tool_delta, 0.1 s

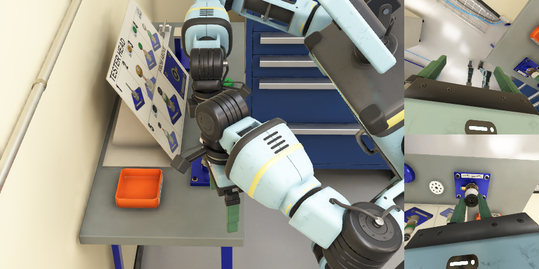R -14 986 1264, 0 100 0, 22 0 -98, 27. L 14 880 926, 0 100 0, -24 0 97, 110. Base. Camera 1091, -2 61 79, 100 3 0

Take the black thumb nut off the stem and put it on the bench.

R500500499500500446473 L500500500 B500500500
